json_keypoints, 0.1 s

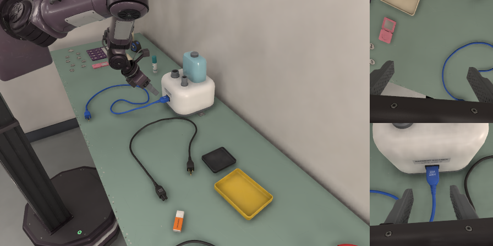R 397 -307 123, 54 -19 -82, -32 -95 1, 55. L 505 82 293, 0 0 -100, 0 -100 0, 110. Base. Camera -208 -1006 706, 58 50 -65, 65 -76 -1
{"right": {"points": [332.1, -284.3, 221.2, 409.0, -271.6, 122.6, 385.0, -342.2, 123.0]}, "left": {"points": [505.1, 82.2, 413.3, 504.9, 17.4, 293.2, 504.9, 147.4, 293.4]}, "base": [0.0, 0.0, 0.000]}

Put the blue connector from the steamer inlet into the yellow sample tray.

{"right": {"points": [343.1, -289.6, 203.0, 420.6, -276.7, 104.9, 396.1, -347.2, 104.7]}, "left": {"points": [505.7, 82.3, 413.0, 505.5, 17.5, 292.9, 505.5, 147.5, 293.1]}, "base": [0.0, -0.1, 0.000]}
